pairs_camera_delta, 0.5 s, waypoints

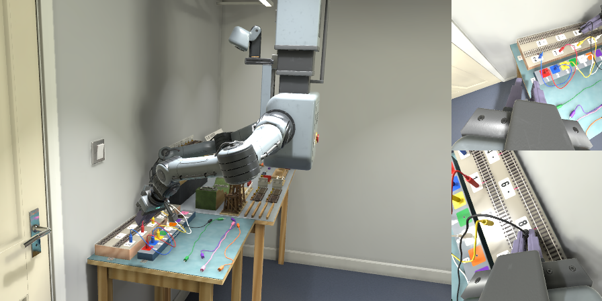R -364 285 1953, -29 91 -30, -87 -12 47, 10. L -292 241 1506, -49 65 59, 70 -12 71, 22. Base. Camera 735, 3 -98 -20

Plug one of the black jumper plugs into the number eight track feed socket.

R: position x=+0 y=+0 z=+1 rotation rx=+0.8 ry=+0.3 rz=-0.5 grip=-10 | L: position x=+2 y=+0 z=+0 rotation rx=+0.0 ry=+0.0 rz=-0.1 | base forward=+0 left=+0 turn_left=+0.0
